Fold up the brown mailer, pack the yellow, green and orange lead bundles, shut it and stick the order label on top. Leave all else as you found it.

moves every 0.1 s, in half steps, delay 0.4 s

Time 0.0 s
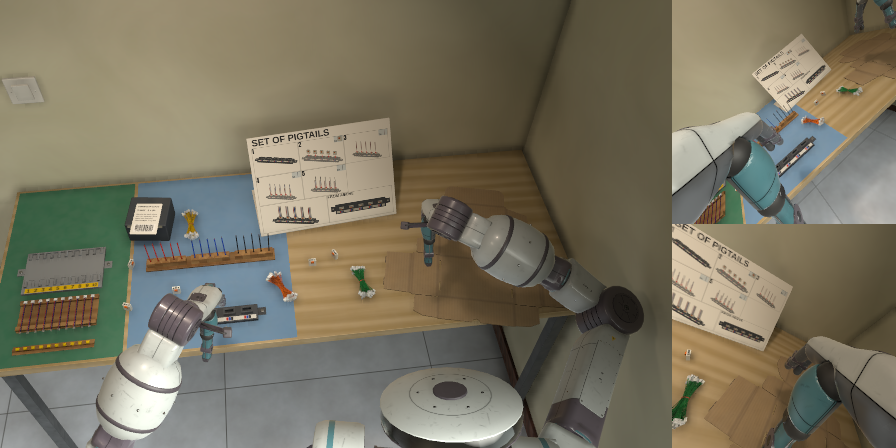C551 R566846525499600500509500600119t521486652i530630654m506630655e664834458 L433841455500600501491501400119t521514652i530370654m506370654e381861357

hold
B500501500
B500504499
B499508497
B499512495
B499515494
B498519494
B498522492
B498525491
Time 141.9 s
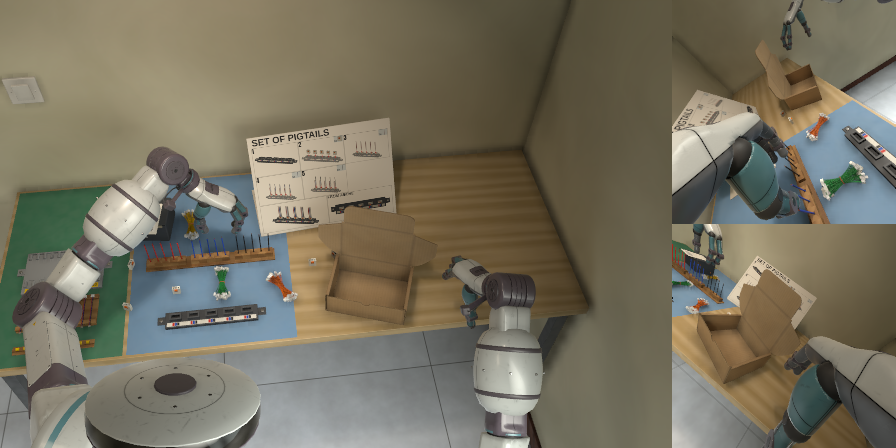C551 R584854484497600508471491595119t521486652i530628654m506631654e584857358 L423856547493600498401493486060t521482653i530402654m505401655e340833461

L453506568502502506500
L462504557502502506500
L472502541
L487502520
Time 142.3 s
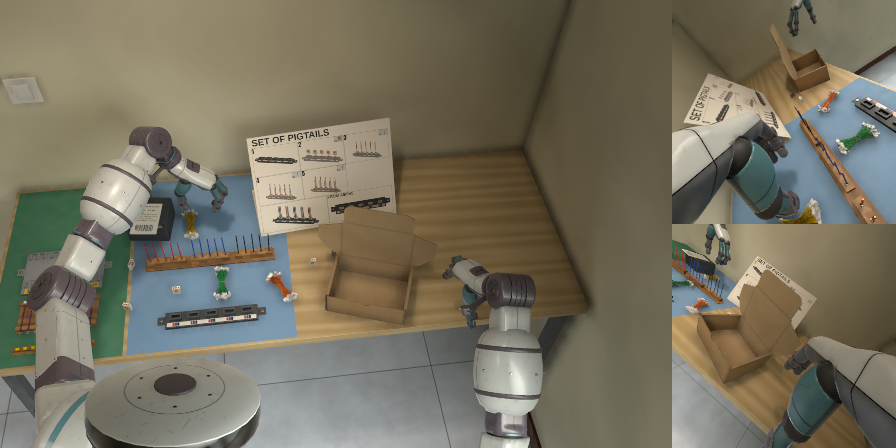C551 R584854484497600508471491595119t521486652i530628654m506631654e584857358 L409858566491600498401491488060t521482653i530402654m505401655e347828466

hold
L500500500
R500500500
L502514498502496502500
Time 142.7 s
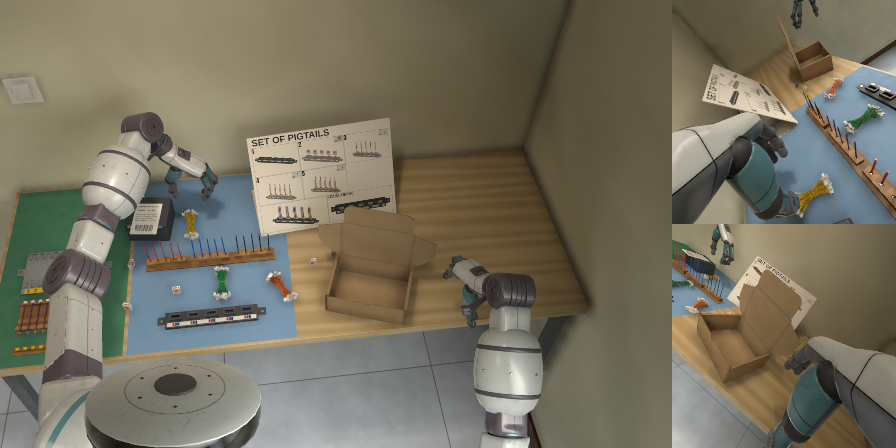C551 R584854484497600508471491595119t521486652i530628654m506631654e584857358 L401859576489599498401489489060t521482653i530402654m505401655e356819472

L502550496500484502500e477530483
L500580494500480500500e473544479
L498588496
L500584498
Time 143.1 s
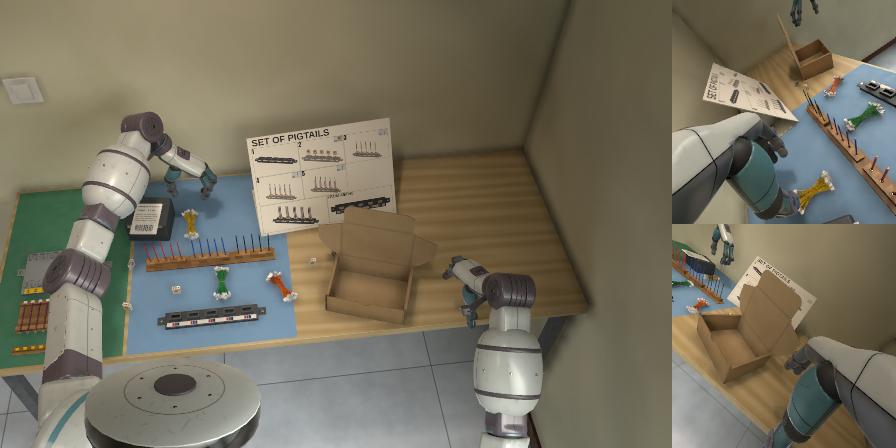C551 R584854484497600508471491595119t521486652i530628654m506631654e584857358 L401860576488599499402488488060t521482653i530402654m505401655e356820472

L502580500
L502570500
L500554500
L498538498
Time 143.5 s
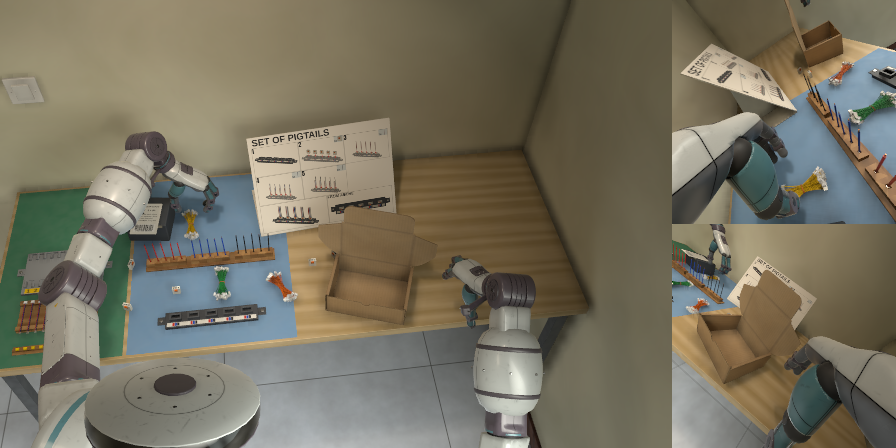C551 R584854484497600508471491595119t521486652i530628654m506631654e584857358 L401876575488599497403487479060t521482653i530402654m505401655e353827469

hold
L500504500
hold
hold
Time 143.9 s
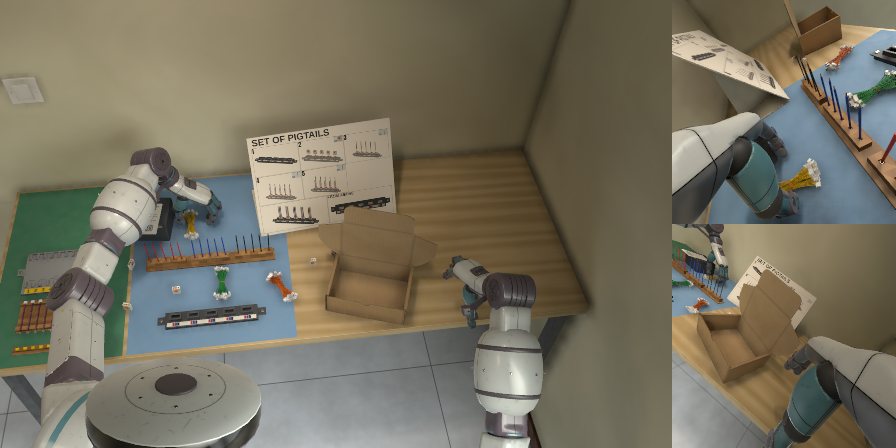C551 R584854484497600508471491595119t521486652i530628654m506631654e584857358 L401890575488599497403488479059t521482653i530402654m505402654e356833468

L500506500500498498500t500495500i500502500m500503500
L502506500500498494500t500493500i500504500m500505500
L504508502502500492500i500504500
L504508502502500492500t500495500i500504500m500505500
L504508500502500494500t500501500i500504500m500505500
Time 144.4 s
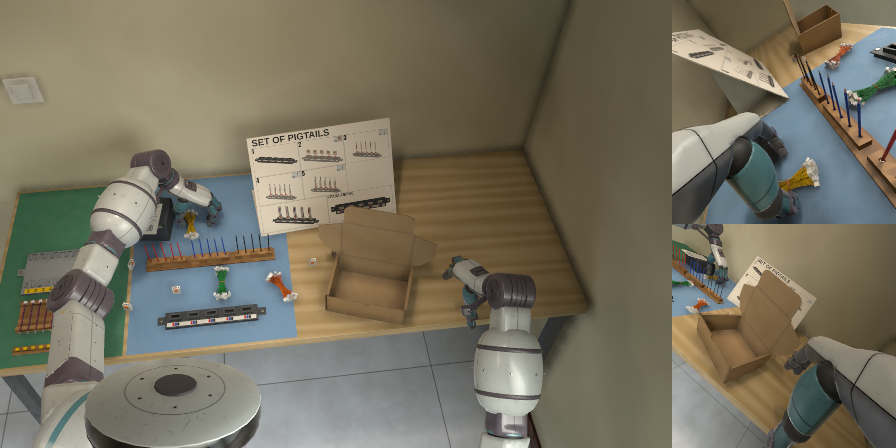C551 R584854484497600508471491595119t521486652i530628654m506631654e584857358 L401890575488599498403488479059t521482653i530403654m505402654e356833467

L504508500502500494500i500504500m500505500
L504508502500500492500i500503501m500505500
L502508502500500494500i500503501m500505500
L502508500i500503500m500505500
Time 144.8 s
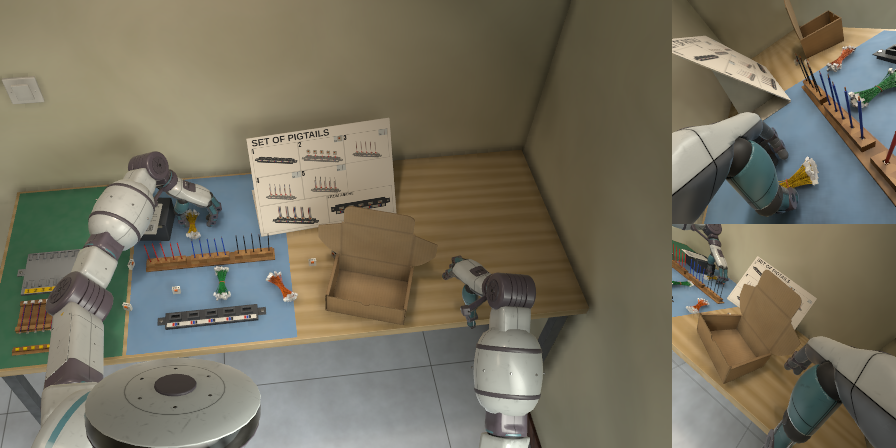C551 R584854484497600508471491595119t521486652i530628654m506631654e584857358 L402891576495600499403495478047t521475653i530408654m505408654e355835466

L500508500500500500500i500505500m500505500
L500508500500500500500m500505500
Li500504500m500505500
Li500505500m500505500
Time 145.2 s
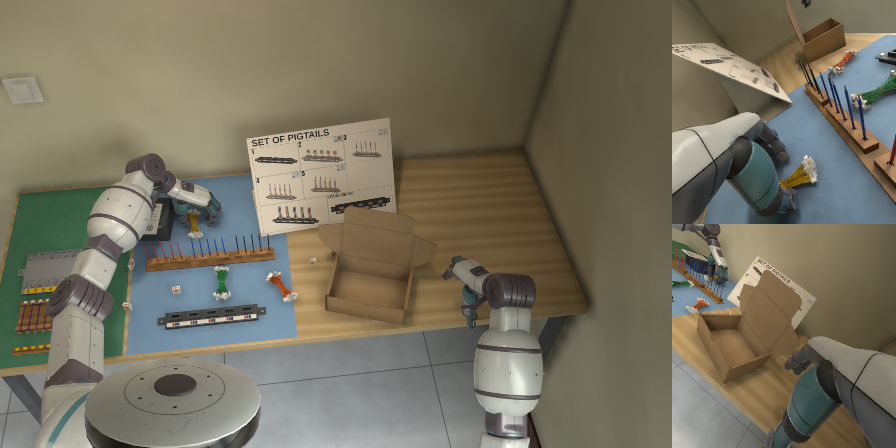C551 R584854484497600508471491595119t521486652i530628654m506631654e584857358 L403891576500600500402500478043t521477653i530413655m505415654e355836466

Li500506500m500505500
Lm500505500
Li500507499m500505500
Li500508499m500505500
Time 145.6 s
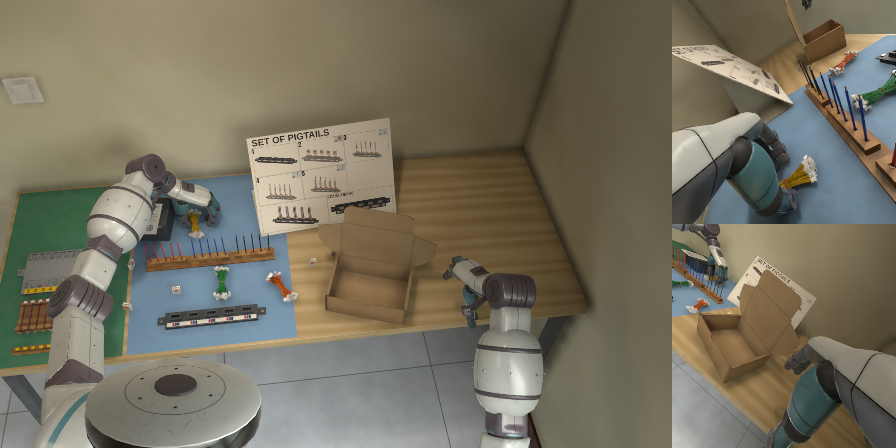C551 R584854484497600508471491595119t521486652i530628654m506631654e584857358 L404891576501600500402501478039t521477653i530416655m505421654e355837466

Lm500505500
Li500506500m500505500
Li500506500m500505500
Li500507500m500504500
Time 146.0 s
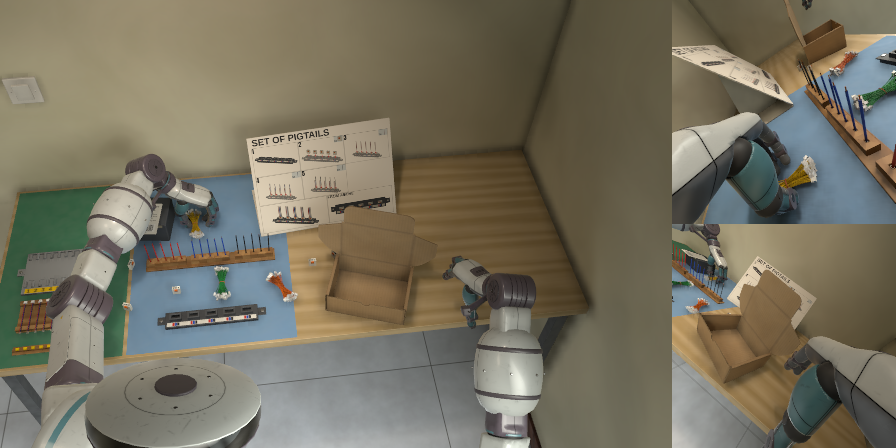C551 R584854484497600508471491595119t521486652i530628654m506631654e584857358 L404891576501600500402501478033t521477653i530420655m505427654e355837466

Li500508499
Li500509499
Lt500495500
Lt501483498i499509497m501504498
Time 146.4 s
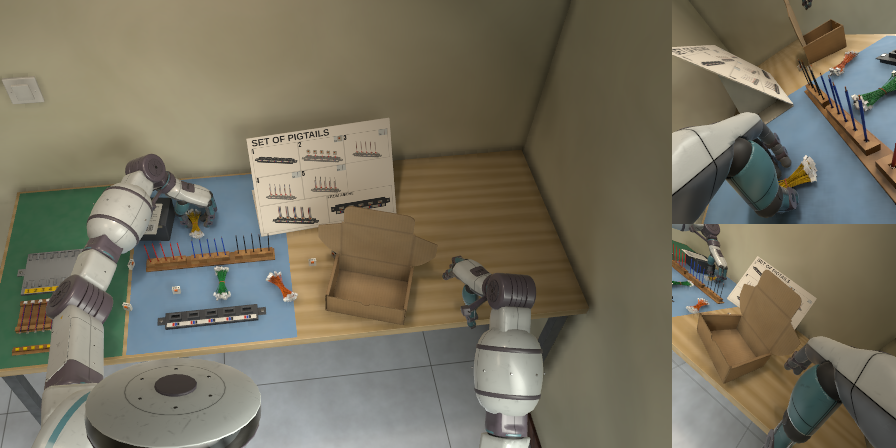C551 R584854484497600508471491595119t521486652i530628654m506631654e584857358 L404891576501600500402501478028t521477653i530425656m505434655e355837466

Lt502472494i499515493m501508496
Lt503467490i499517491m501512493
Lt502469491i499515493
Lt502468491i499517493m501516493
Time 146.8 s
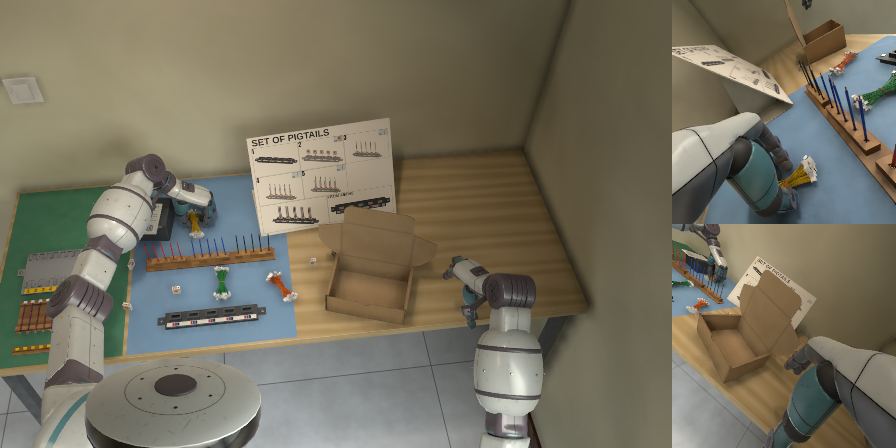C551 R584854484497600508471491595119t521486652i530628654m506631654e584857358 L404891576501600500402501478023t521477653i530431656m505435655e355837466

hold
L498500500
L498478502
L498446502
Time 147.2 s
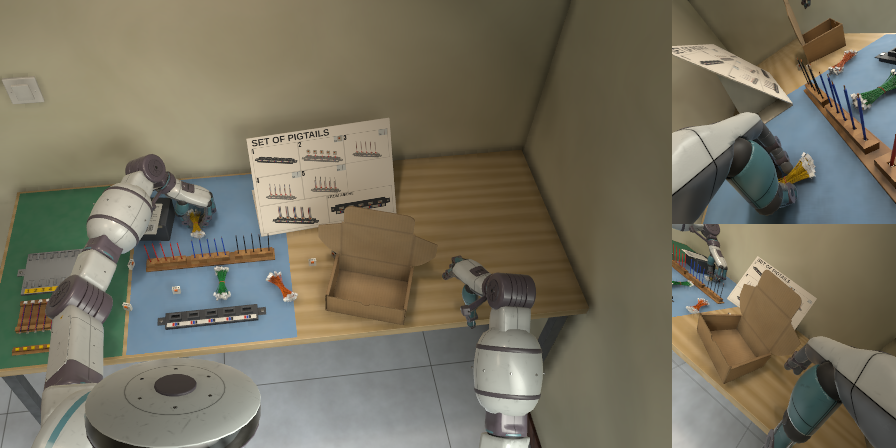C551 R584854484497600508471491595119t521486652i530628654m506631654e584857358 L403891576500600500402500478015t522470653i529435653m506434654e355837466

L500404500e480464507
L502380496e476454509
L516374489500502498500t501467490
L535392475500504498500
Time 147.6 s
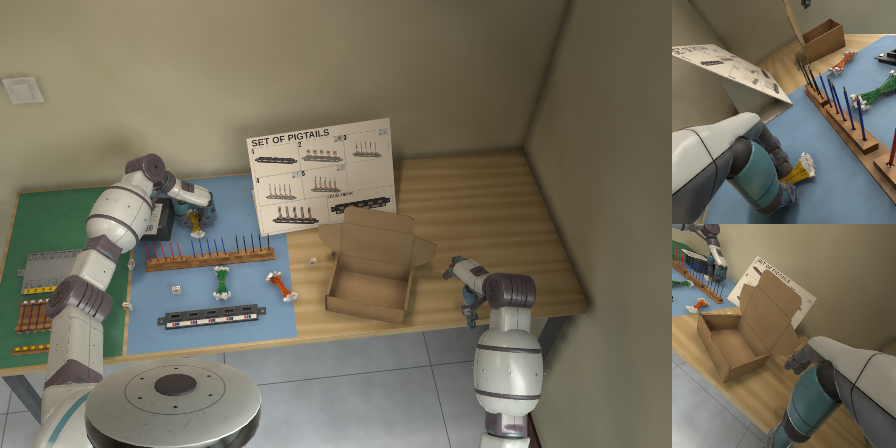C551 R584855484497600508471491595119t521486652i530628654m506631654e584857358 L403888576500600500402500478015t522471653i529436654m505436655e353835466

L564430454502506496500
L588466435502510492500
L601492426502512490500e489536482
L603500426502512490500
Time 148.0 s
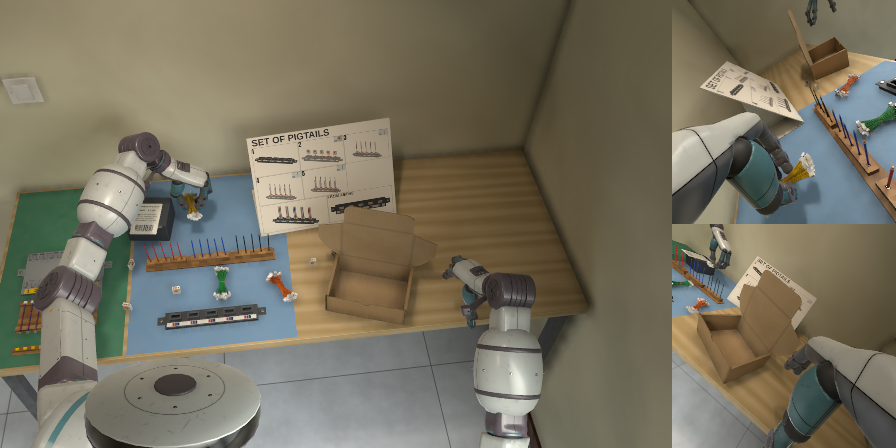C551 R584854484497600508471491595119t521486652i530628654m506631654e584857358 L406863574500600501402501479015t522471653i529436654m505436655e349827467

L603504424502512490500t500467490
L603504424502512490500
L605502424502512490500
L605502422502512490500
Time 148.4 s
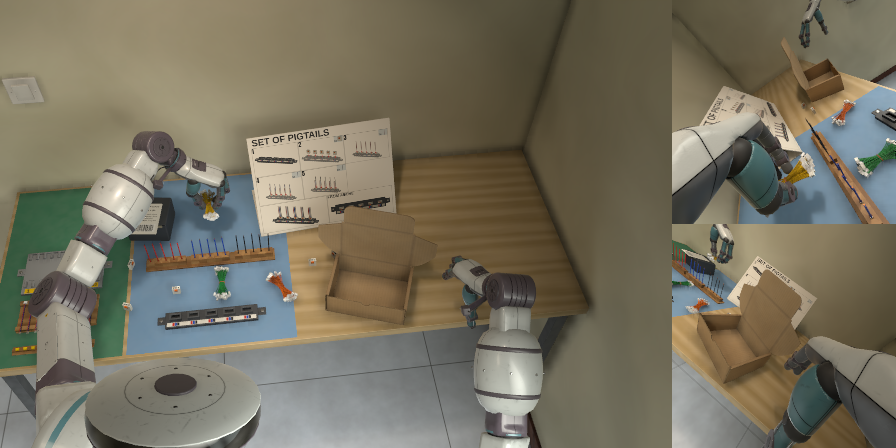C551 R584854484497600508471491595119t521486652i530628654m506631654e584857358 L422856562504600503401505485015t522471653i529436654m505436655e346832464

L605502424502512490500t499467490i500516493m502516491e522530495
L603502426502512490500e526526497
L605504428502512490500
L609508430500512490500
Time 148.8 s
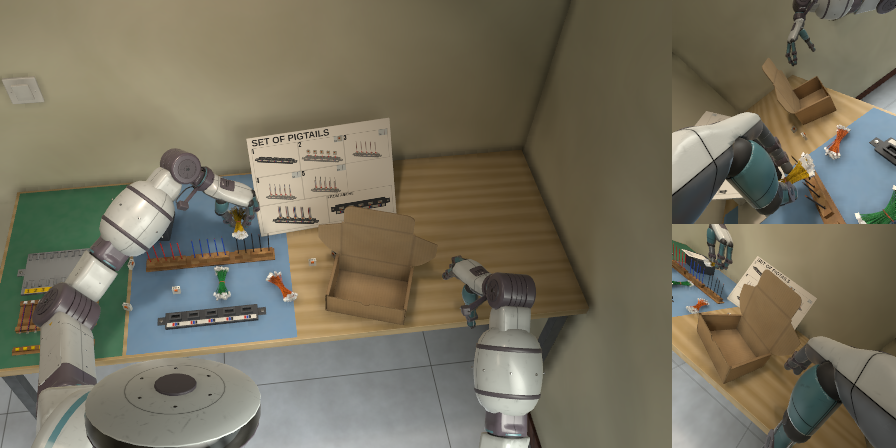C551 R584854484497600508471491595119t521486652i530628654m506631654e584857358 L447856544511599506401512495015t522471653i529436654m505435655e349842461

L612516438500512490500
L614518448502510490500
L618518456502510490500
L619516462502512490500
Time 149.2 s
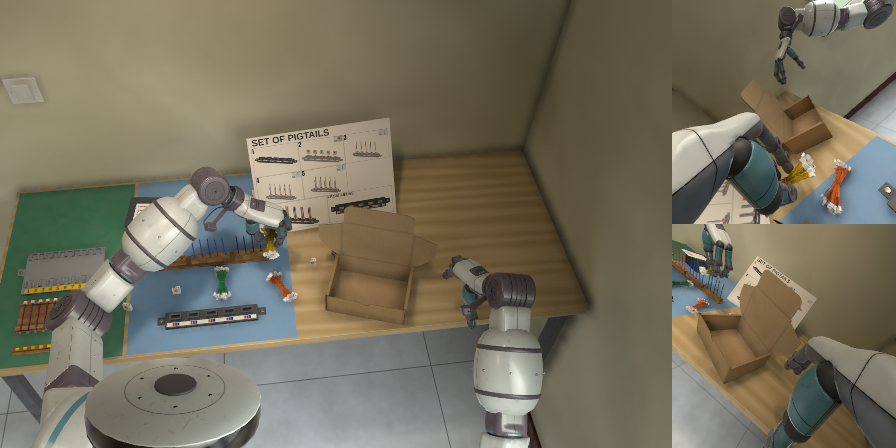C551 R584854484497600508471491595119t521486652i530628654m506631654e584857358 L470857528518598507402518504015t522471653i531436654m504436655e357848461

L621512468502512490500
L623508472502510490500e590506505
L621506474502510490500e590500503
L615504476502510490500t498467490i498515493m504517490e588500501
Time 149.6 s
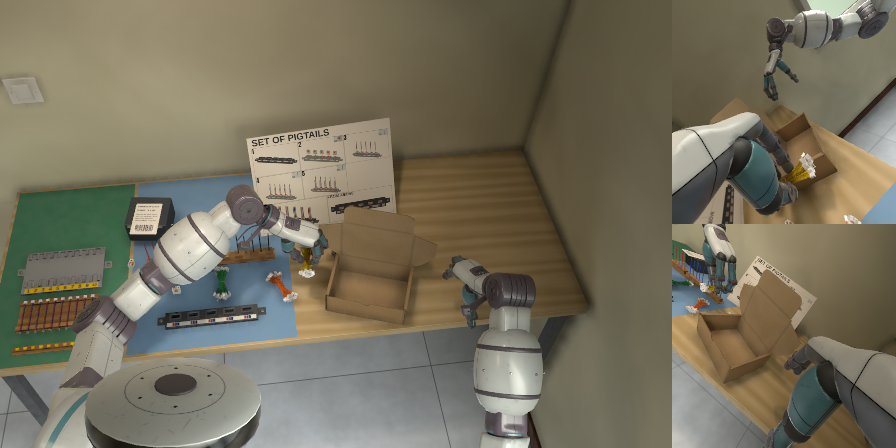C551 R584854484497600508471491595119t521486652i530628654m506631654e584857358 L492860518524597506403523511015t522471653i531436654m503436655e369853461

L601504478502510492500
L579504483502508492500
L542500492
hold
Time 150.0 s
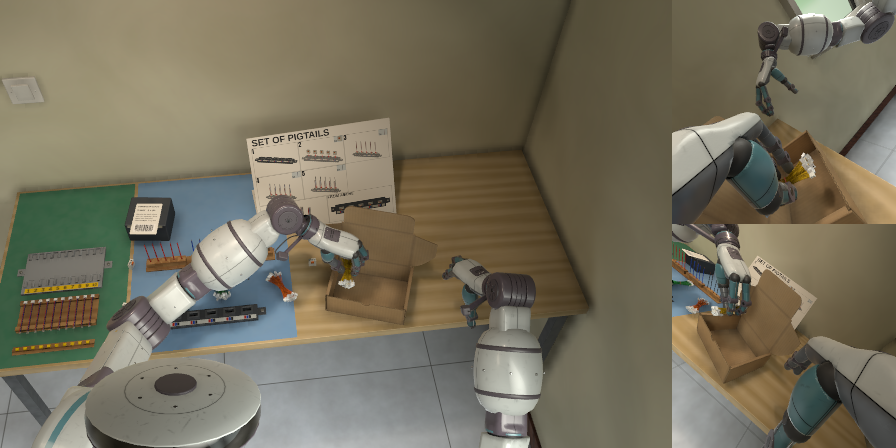C551 R584854484497600508471491595119t521486652i530628654m506631654e584857358 L522862511532595504407530521015t522471653i531436654m503436655e393854462

L498498502t497470492i500513495m504516491
Lt496476494i500509496m504514492
L504510502500500498500
L514552511496500494500
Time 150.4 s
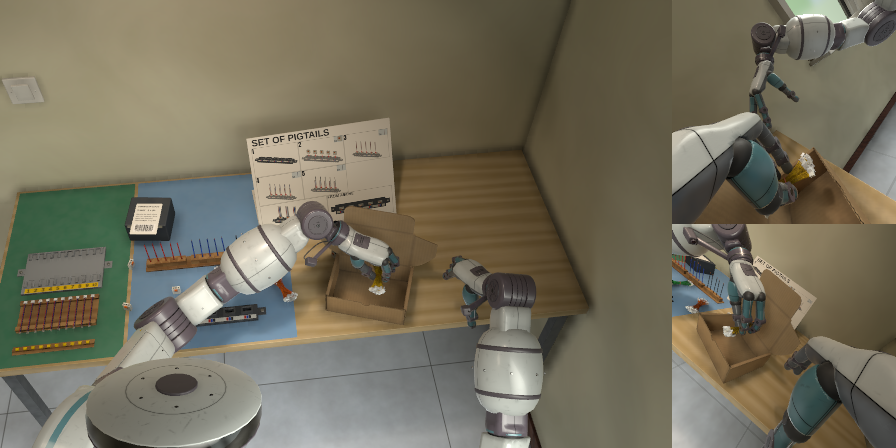C551 R584855484497600508471491595119t521486652i530628654m506631654e584857358 L536863508535593504409533525015t522471653i529436654m503436655e402854462

L521588517494502490500i500508497
L519596517494502490500t498474493i500509497
L514578513496502492500t498471492i500511496m501516491
L506562506500500496500t499468490i499513494m501517490
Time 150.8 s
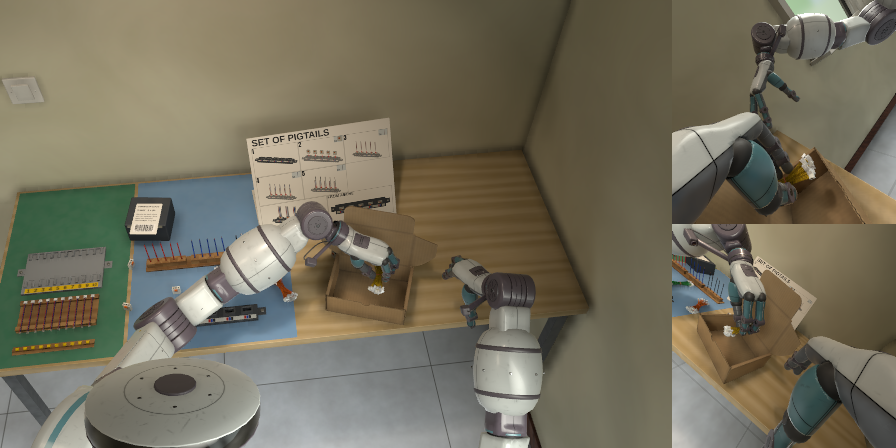C551 R584854484497600508471491595119t521486652i530628654m506631654e584857358 L537864508537593504410535525015t521472653i530436654m506436655e403856460

L502544500t498470492i499512495
L500522498t498474493i499509496m503515491
L500508500500500500500t498476494i500508497m503515492
Lt498474493i500509496
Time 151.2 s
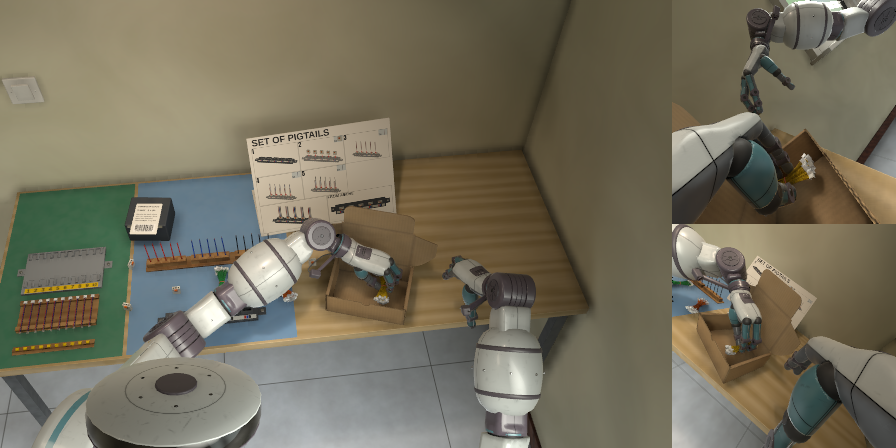C551 R584855484497600508471491595119t521486652i530628654m506631654e584857358 L540881511542591499412541525015t521471653i530436654m505436655e408862456

Lt497475494i500508497
Lt498482496i500507497m503511494
L500500500t499495499i500502499m500504498
Lt500501500i500499500m498500500
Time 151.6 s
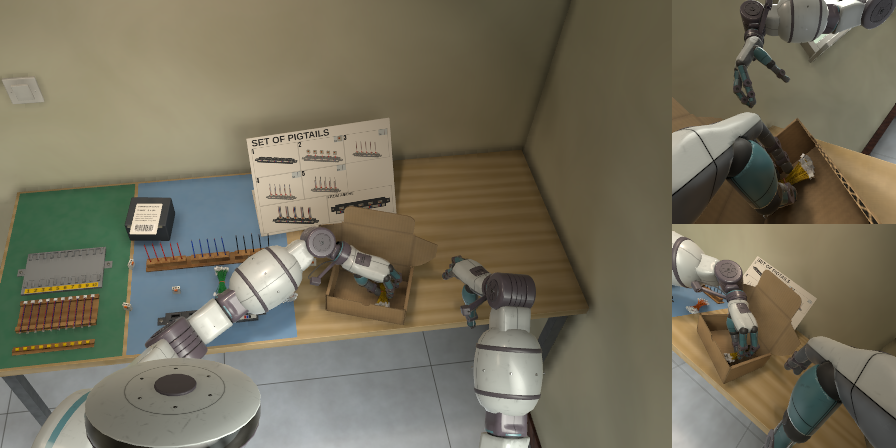C551 R584854484497600508471491595119t521486652i530628654m506631654e584857358 L541887511543590500413542525016t521472653i530435654m503436655e408864454

Lm499500499
L500494500t500501500i500499500m499500499
L498470502t500501500m500500499
L496440500t500503500i500497500m499497500e489476518
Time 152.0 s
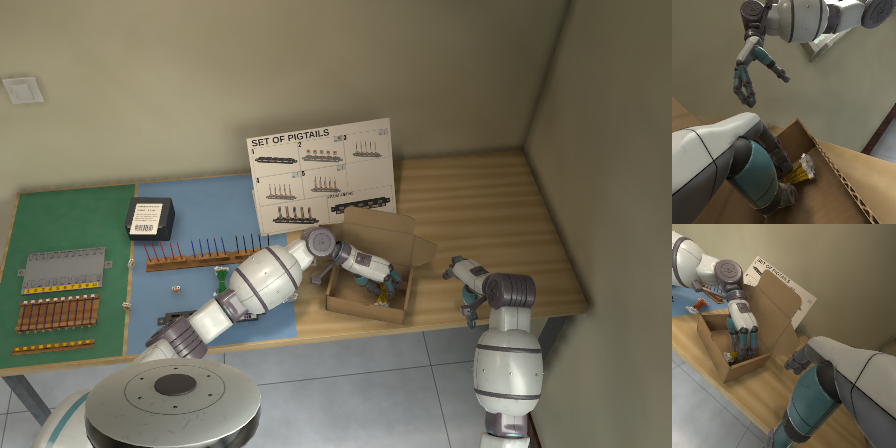C551 R584854484497600508471491595119t521486652i530628654m506631654e584857358 L541887511543590500413542525017t520472653i530435654m504435655e408864454

L488416492502500506500t500504500i500489500m499490500e479466527
L477410483504498510500t501505500i500483500m501485500e469464531
L456420486505496514500t501505500i500483500m501482500e455470528
L434434494503494514500t501506500i500486500m502484500e443474524
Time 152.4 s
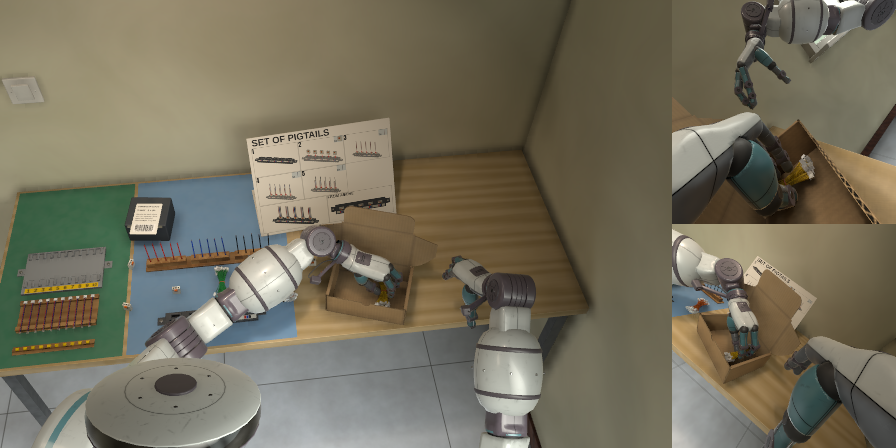C551 R584855484497600508471491595119t521486652i530628654m506631654e584857358 L540883511543590500413542525021t520475653i530433654m503434655e407862456

L404464504500492512500t500508500i500489500m502486500e421486513
L383486514498490512500t500509500i500490500m502489500
L373498517496488512500t500505500
L373496517496488512500t500501500
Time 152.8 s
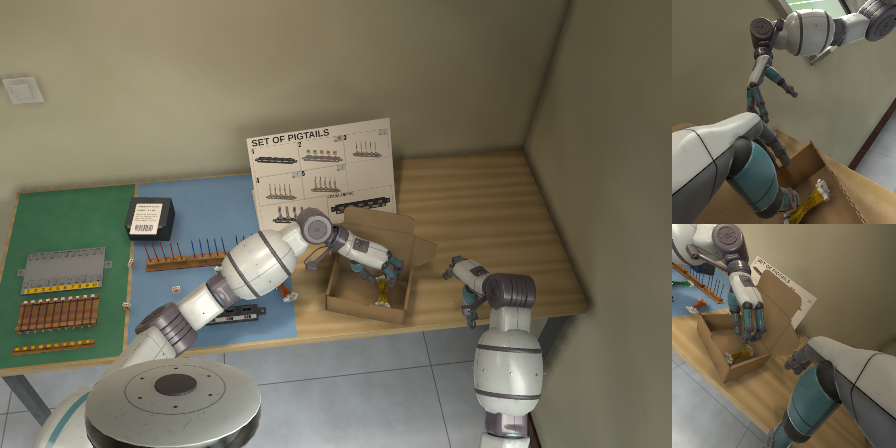C551 R584854484497600508471491595119t521486652i530628654m506631654e584858358 L533865509536593504409534524044t521480653i530415654m503416655e398855462

L373494517496490512500t500498500
L373494517495490514500
L373494517495488514500t500497500
L373492517495488514500t500497500e406474489
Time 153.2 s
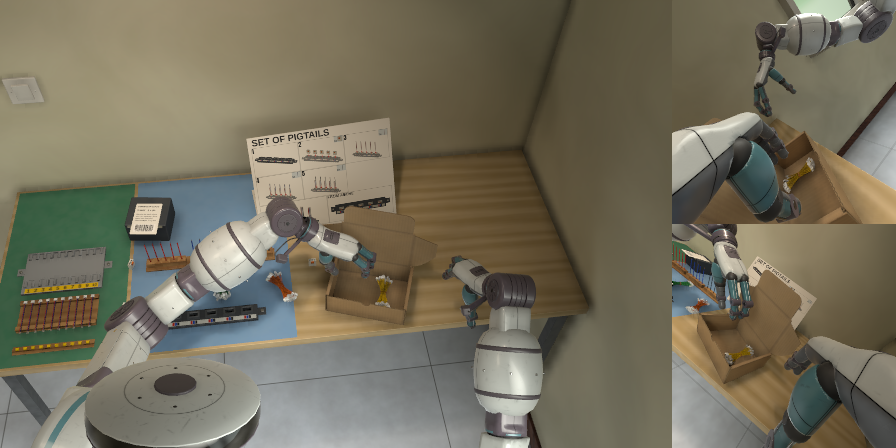C551 R584854484497600508471491595119t521486652i530628654m506631654e584857358 L508862511527596506405526516065t521488653i530404654m506403655e377854461

L373492519496488512500t500497500e408470487
L371492519494488512500t500497500
L373498517494488512500t500497500
L373500517493490514500
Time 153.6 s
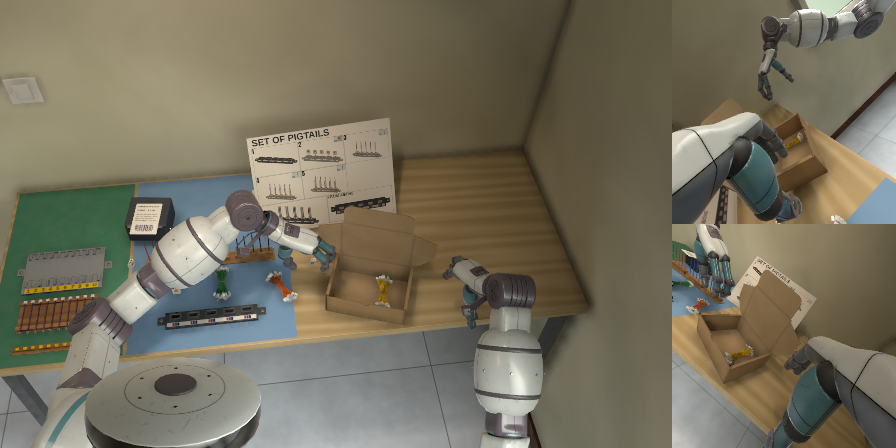C551 R584854484497600508471491595119t521486652i530628654m506631654e584857358 L484860514519598506402518508063t521486653i530403654m506403655e361852460

L377502518494490512500
L383502518496488512500
L397502514496490512500
L418500511496492508500
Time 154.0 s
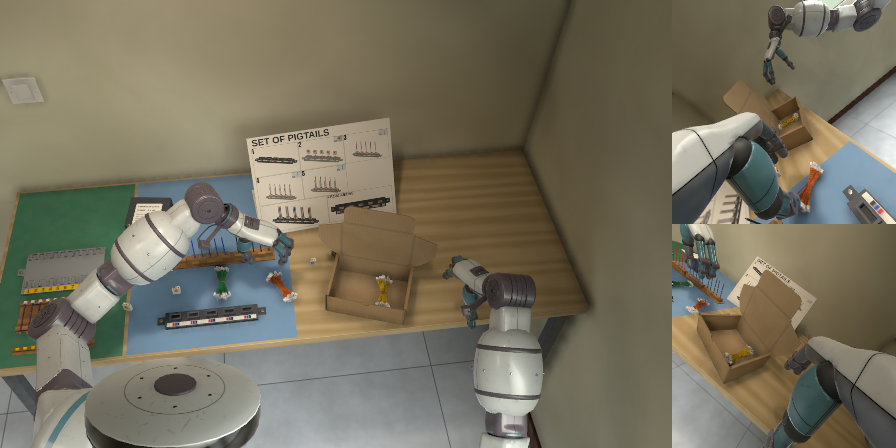C551 R584854484497600508471491595119t521486652i530628654m506631654e584857358 L456859518510599504401510499060t521483653i530403654m506403655e342846455

L456500508
L486502503
hold
L502500500500500502500
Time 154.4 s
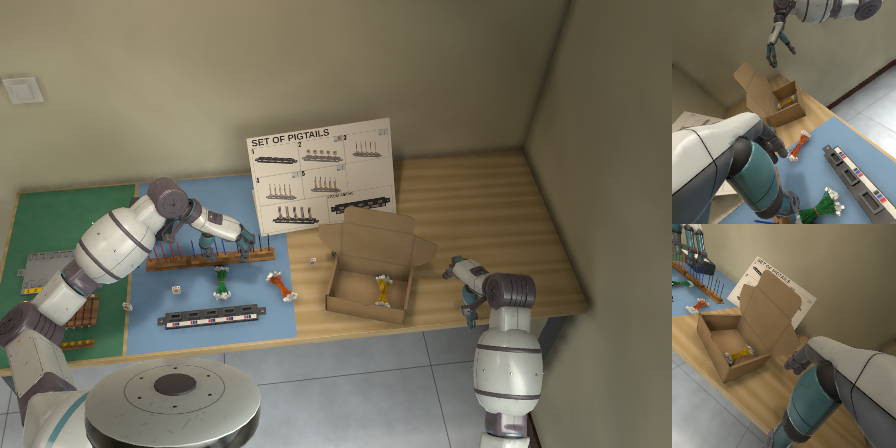C551 R584854484497600508471491595119t521486652i530628654m506631654e584857358 L431859521502600501400502491059t522482653i530403654m506403655e327841449

L502512500t500498500i500502500m500502500
L502556498t500495500i500505500m500505500
L504600496m500505500e497530480
L506620498t500495500i500504500m500504500e499536478
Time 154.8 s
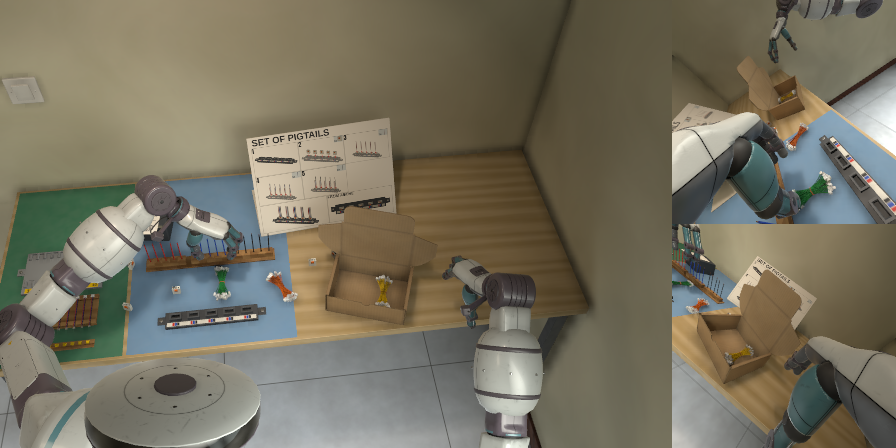C551 R584855484497600508471491595119t521486652i530628654m506631654e584857358 L425859522501600500401501489059t522482653i530403654m506403655e324840448

L504610500m500501500
L502582498t500489498i500507499m500504499
L502548498t500499500i500500501m500501500
L500528498i500498500
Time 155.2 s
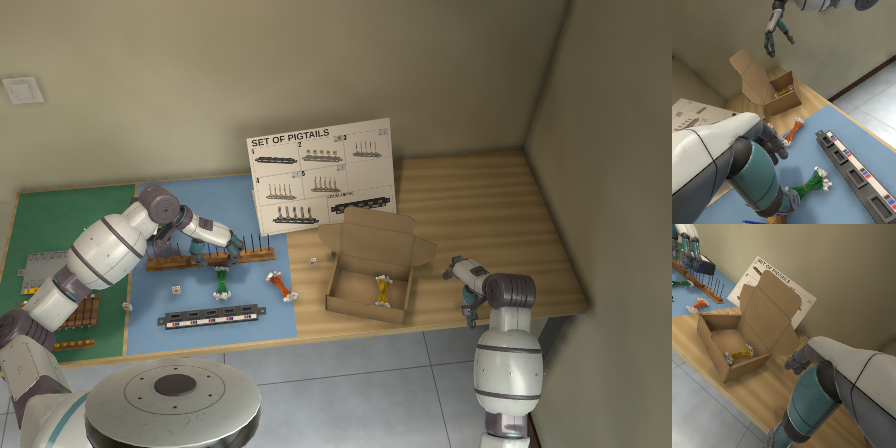C551 R584854484497600508471491595119t521486652i530628654m506631654e584857358 L426871522500600500401500489051t522478653i530407654m506407655e323843446

L500522498
L500514500i500499500m500499500
Lt500501500
hold
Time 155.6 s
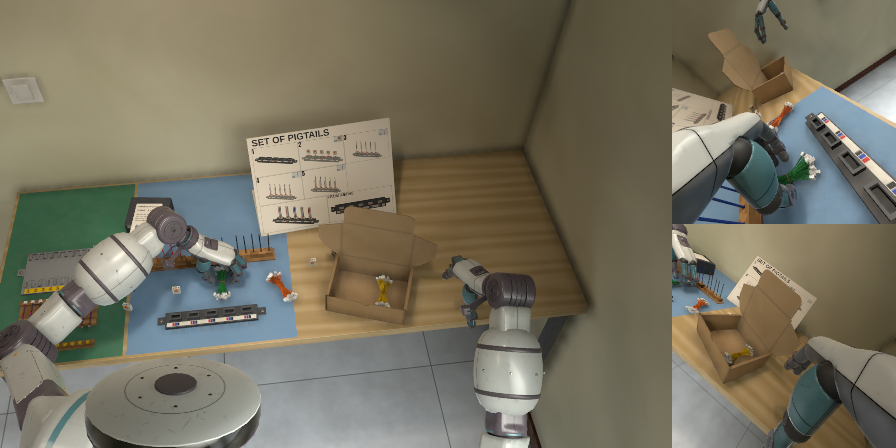C551 R584854484497600508471491595119t521486652i530628654m506631654e584857358 L426889522500600500401500489041t522472653i530411655m506410654e324850442

hold
Lt500498500i500501500m500502500
L498506502t500495500i500504500m500505500
hold
Lt500495500i500505500m500505500
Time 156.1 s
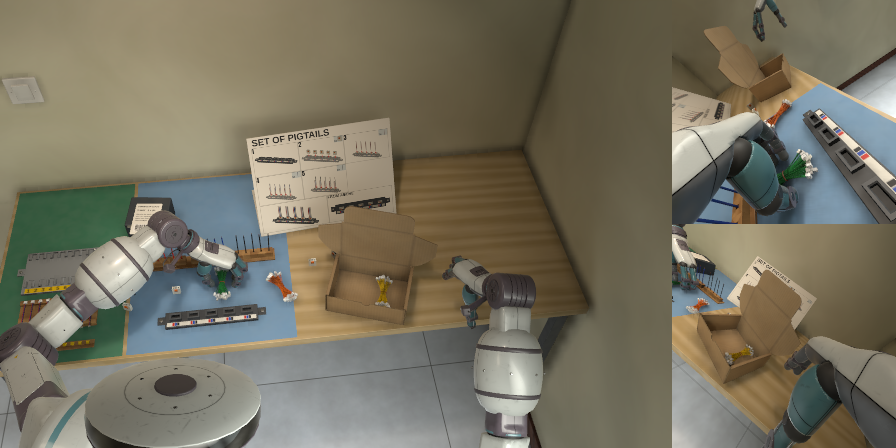C551 R584854484497600508471491595119t521486652i530628654m506631654e584857358 L426891522500600500401500489045t522475653i530410654m506409654e324851441

Lt500495500i500505500m500505500
Lt500495500i500506500m500505500
Lt500494500i500506500m500505500
Lt500495500i500507500m500505500
L498508500t499495500i500508499m500505500
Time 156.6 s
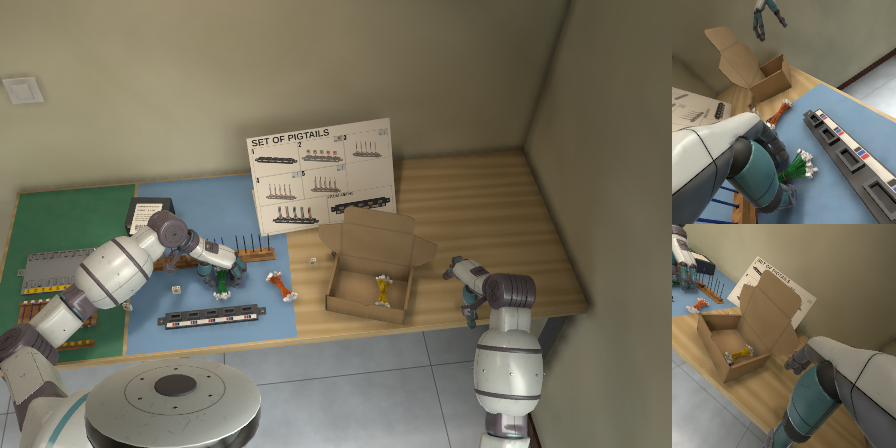C551 R584854484497600508471491595119t521486652i530628654m506631654e584857358 L426891522500600500401500489038t522471654i530411655m506415654e324851441

Lt499495500i500509499m500505500
Lt500499500i500509499m500505500
Li500506500m500500499
Li500505500m500500499
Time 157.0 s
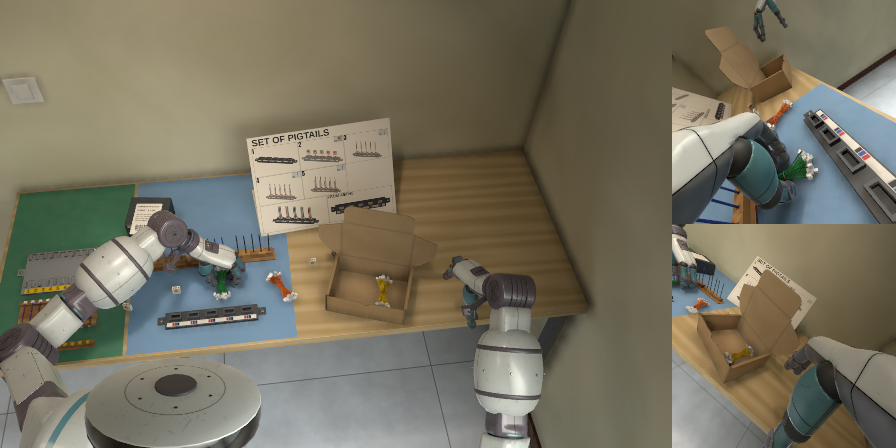C551 R584854484497600508471491595119t521486652i530628654m506631654e584857358 L427891522501600500401501489028t522465654i530414655m506421654e324851441

Lt500493498i500503499m500503499
L498504500t501480494i499509496m500508498
L498480500t503469489i499516493m501511496
L498450500t503468488i499518493m501511495
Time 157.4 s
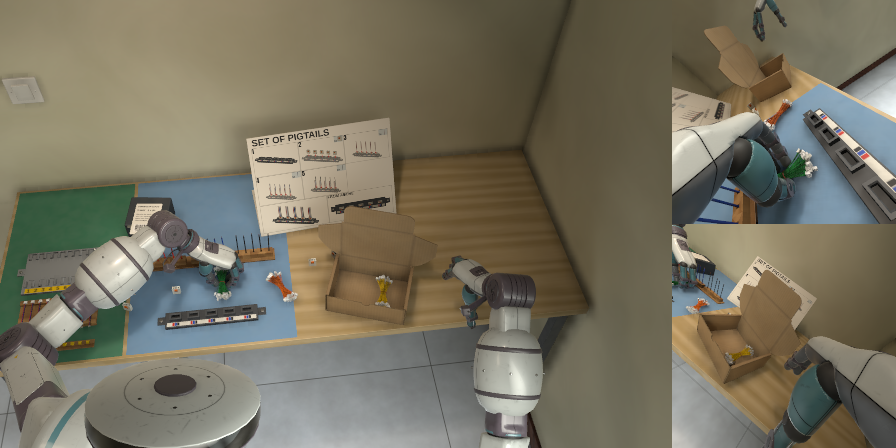C551 R584854484497600508471491595119t521486652i530628654m506631654e584857358 L426891522500600500401500489019t522463654i530423655m506424655e324851441

L498408502
L504384500
L518374499500502502500
L538386495500504504500e530458547
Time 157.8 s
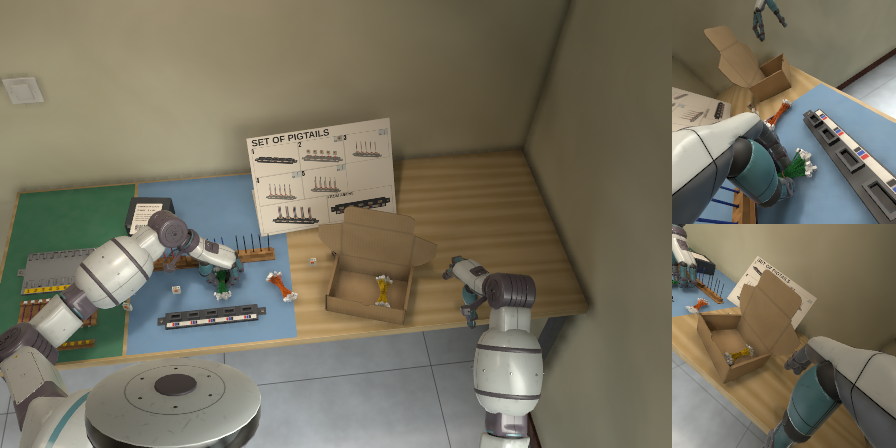C551 R584854484497600508471491595119t521486652i530628654m506631654e584857358 L426888522500600500401500489015t522460653i529425654m506425654e324849442

L576422493502506508500
L610464490502510512500
L631492487501512514500
L633498487503512514500
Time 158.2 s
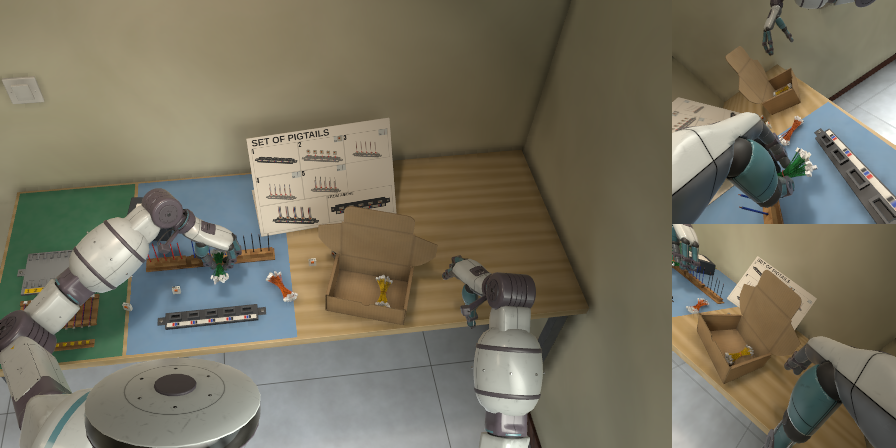C551 R584854484497600508471491595119t521486652i530628654m506631654e584857358 L427867522500600501401500489014t522460653i529425654m506425654e325843447

L633504485505512514500
L629510483508512512500
L629516483508512512500
L629520485506512512500
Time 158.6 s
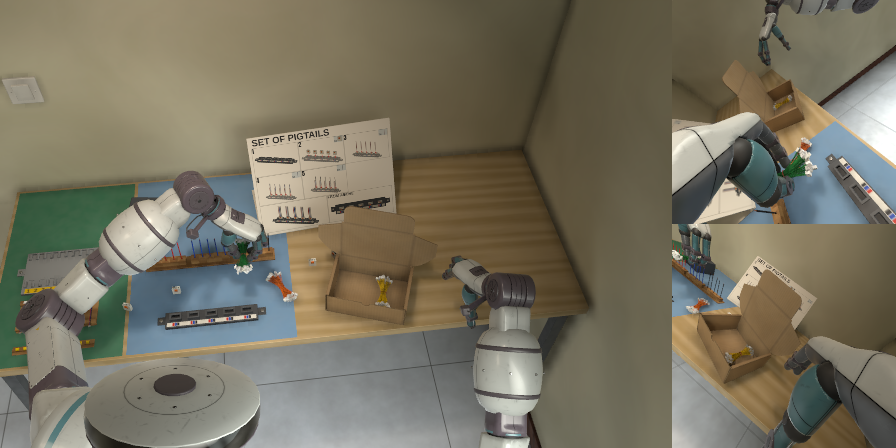C551 R584855484497600508471491595119t521486652i530628654m506631654e584857358 L452857519491600502400491497014t522460653i529425654m506425654e349840462

L631518485508512512500e619482524
L631514483508512510500e619476518
L631510483508512510500
L627508483508512510500
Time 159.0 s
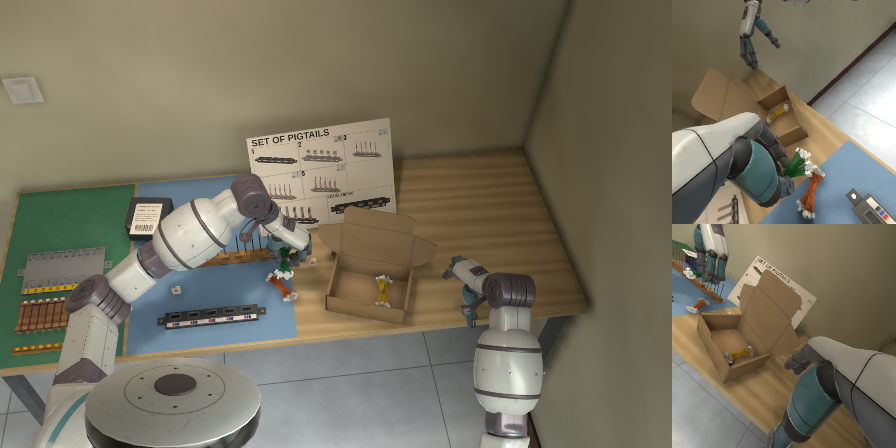C551 R584854484497600508471491595119t521486652i530628654m506631654e584857358 L479859516481598508402480505014t522460653i529425654m506425654e375838470

L613508486508510510500
L590506489508508506500
L552504494504506502500
hold
